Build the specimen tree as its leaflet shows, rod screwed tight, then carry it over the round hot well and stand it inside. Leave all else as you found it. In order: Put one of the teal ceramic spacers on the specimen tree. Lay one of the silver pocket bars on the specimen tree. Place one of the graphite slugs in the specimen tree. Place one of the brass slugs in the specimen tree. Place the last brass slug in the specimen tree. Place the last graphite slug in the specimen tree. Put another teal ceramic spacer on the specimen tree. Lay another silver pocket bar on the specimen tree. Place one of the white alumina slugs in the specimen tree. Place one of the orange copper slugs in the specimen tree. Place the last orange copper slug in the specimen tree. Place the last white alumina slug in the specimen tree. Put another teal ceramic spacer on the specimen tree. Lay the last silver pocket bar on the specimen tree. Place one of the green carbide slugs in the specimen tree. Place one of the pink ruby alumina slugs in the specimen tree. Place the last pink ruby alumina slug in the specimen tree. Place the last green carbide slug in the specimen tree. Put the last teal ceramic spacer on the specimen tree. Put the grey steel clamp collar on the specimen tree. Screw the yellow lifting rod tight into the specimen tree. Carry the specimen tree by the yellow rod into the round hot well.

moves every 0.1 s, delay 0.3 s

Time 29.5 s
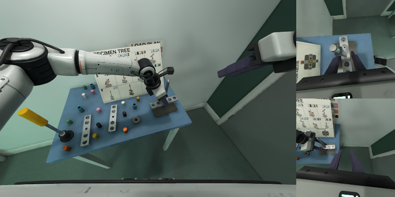C550 R572551323492582557599500514036e637518244 L527611338540591515536500407046e433528301 E500550

R452516502498492499500 L480489490500502501500
R448523502498490499500 L466492483499504501500e466488491
R446527500497489500500 L455496477499505501500
R446528499497488500500 L451500474499505502500
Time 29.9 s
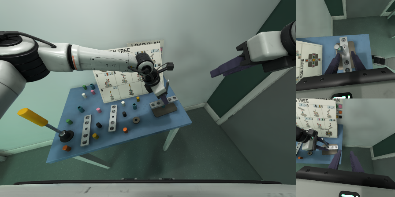C550 R563552324489582556598500519036e634514250 L525605337539591515536500407046e430524301 E500550

R447529500498488500500 L450502473499506503500
R448531500498489500500e466498538 L450503473498506503500
R448532500498489500500e463499536 L449504472498506503500
R448532500499489499500 L449504471499506504500
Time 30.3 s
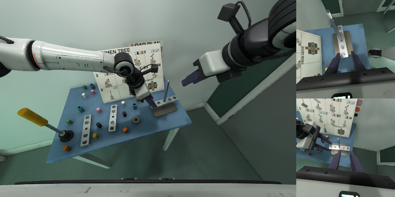C550 R539563324482585550594500535036e623509268 L507602328539591513530501405046e413520295 E500550

R449532500499489499500 L450505471499506504500
R449532499498489500500 L449505472498506504500e464503465
R449533500498488499500 L449505472498507504500e467503462
R450533500498487499500 L449506472499507504500e469506458
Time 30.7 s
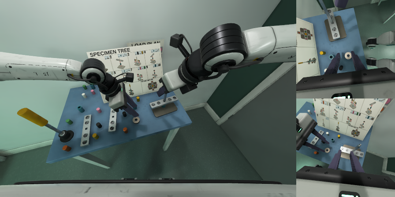C550 R516578324476587543587499550036e607509284 L485603316536593509521501402046e393520283 E500550

R450532500498487499500 L449506472499506504500
R449531500499486499500 L450507473499505504500
R453531501499486499500e456520511 L455508476499504504500
R460529502499489499500e460519507 L462510480499502504500
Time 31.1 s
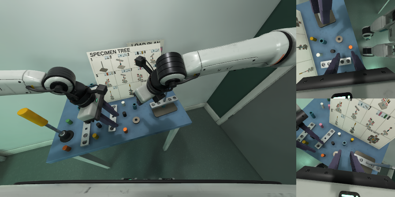C550 R493592323470589535576500565036e587516297 L462605303532595504512501401046e377522265 E500550

R471524502500493499500e473515503 L474511487
R486518501500496500500 L487511494
R496510502 L495507498499500501500
R499505502 L498504500
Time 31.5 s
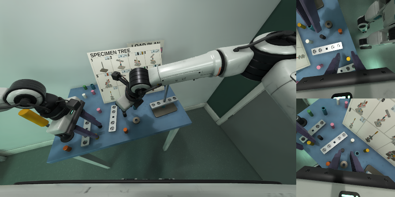C550 R472607323467591526562500578036e567526302 L443610293527596503506501400046e368529245 E500550

hold
hold
hold
R500509500
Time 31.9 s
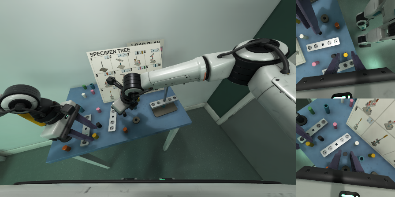C550 R468611323466591525559500581036e563528302 L439612291526596502506500400046e366530241 E500550

R499518500
R499517500
R500512500501499500500
R501507499
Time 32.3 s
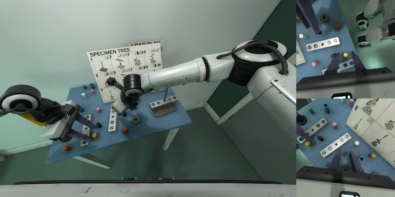C550 R468613323466591525559500580036e563530302 L439612291526597502506500400046e367530241 E500550

R500503500500500500500
hold
hold
hold
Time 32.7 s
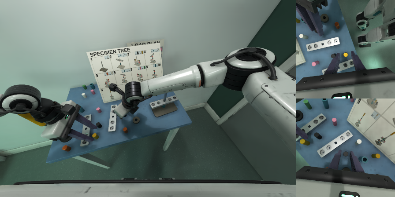C550 R468619323466591525559500581036e562533302 L439612291526597502506500400046e367530241 E500550

R500500500500500500477
hold
hold
hold
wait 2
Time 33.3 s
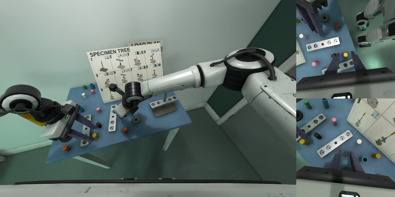C550 R468619323466591525559500581025e562533302 L439612291526597502506500400046e367530241 E500550

R501496500500500500493
R501488500500500500504
R505483498
R514482495
R527483492500501500500
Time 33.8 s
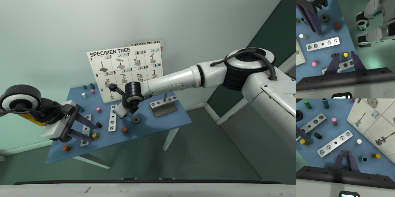C550 R468619323466591525559500581018e562533302 L439612291526597502506500400046e367530241 E500550

R541485489500502500500e539483495
R550487489
R553489492500501501500
R555491496501502501500
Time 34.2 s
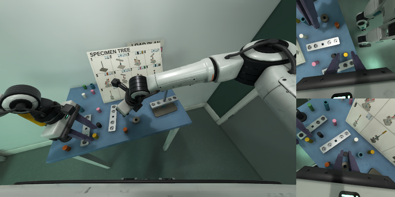C550 R475611321466590526559500580018e570528302 L439612291526596502506500400046e367530241 E500550

R556491501501502502500e556493474
R555491507502501502500e554495469
R553491513502501502500e551498465
R551491520502501503500e544498463
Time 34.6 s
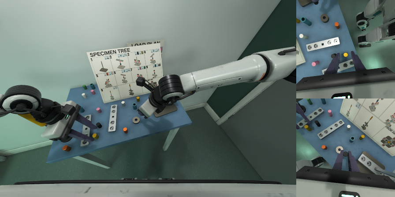C550 R498606318465589528561500579018e593523295 L439612291526596502506500400046e367530241 E500550

R548491526502501503500e536500465
R543491533502502502500
R539493538502502502500 L500500500
R531497536503501502500
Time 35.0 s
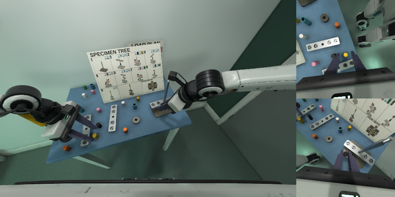C550 R522601323461587531563500578018e616522280 L439612291526596502506500400046e367530241 E500550

R521502530503501502500
R512505522
R506507511
R502506504
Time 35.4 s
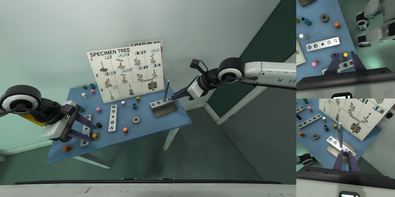C550 R539598339458584535564500577018e625524271 L439612291526596502506500400046e367530241 E500550

R500504501
R500502500
R500501500
hold
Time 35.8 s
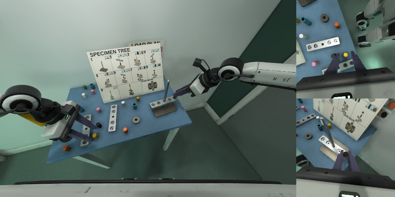C550 R542601345458583536565500576018e625526271 L439612291526597502506500400046e367530241 E500550

hold
R499504500 L500509500
R498507499500499501500 L501517501
R499507499 L501516501
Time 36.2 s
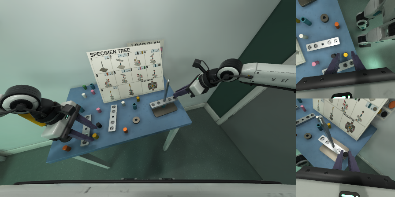C550 R542602345458583536565499576018e624526271 L439612291526597502506500400046e367530241 E500550

R500505500 L500511500
R501503499 L500506500
R501502499500500499500 L500503500
R500502499498500497500
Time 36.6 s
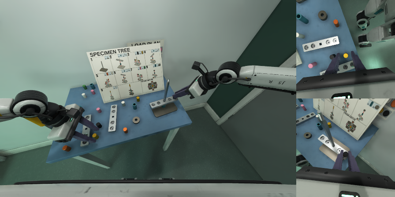C550 R542604345457583536564500577018e624527272 L439618291526597501506500400046e367531243 E500550

R499503501495500495500
R499505502493500495500
R499507502492500497500e488495513
R500505501495500499500
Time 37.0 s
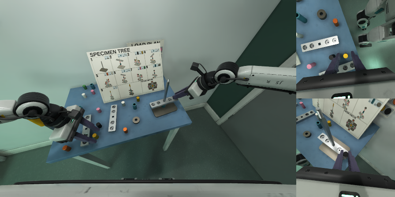C550 R542605344459585534564500577018e624527273 L439619291526597502506500400046e367531244 E500550

R500502501498500500500
R500501500
hold
hold
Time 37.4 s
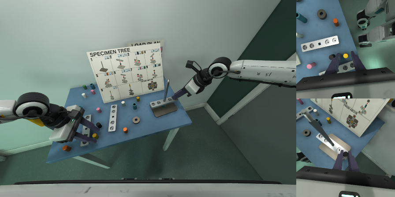C550 R541608345463589526564504577018e619525278 L439619291526597502506500400046e367531244 E500550

R500500500500500500517 L500500500500500500467
hold
hold
hold
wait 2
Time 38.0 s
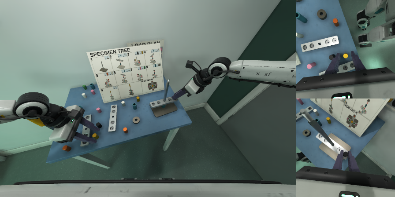C550 R541608345462589526564505577027e619526278 L439619291526597502506500400046e367531244 E500550

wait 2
R500496500 L500496500500500500493
R500489500 L500489500500500500504
R502483503 L505484503500499500500
R504482508500500499500 L514484508500498499500
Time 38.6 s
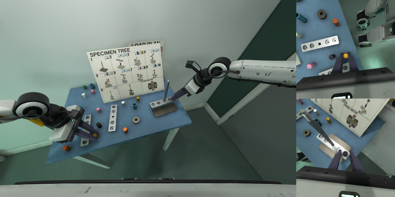C550 R541608345462589526564505577035e619526278 L439619291526597502506500400019e367531244 E500550

R506487519500500498500 L527485516500496498500
R509493533500499498500 L539486523500493497500
R510500538501499497500 L547487527501492496500
R509507535501499497500 L550488527501492496500
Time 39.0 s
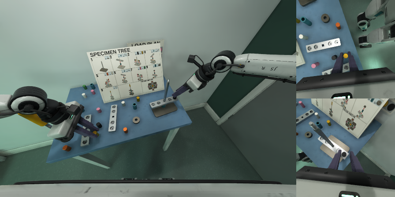C550 R542601347463589526564504577035e619524278 L442613293527596502508500400019e368530246 E500550

R506509525501500498500 L550488527501493496500
R504509512501500499500 L550488527501493496500
R502507505501500499500 L550489527502493496500
L551489528502493496500e538493535
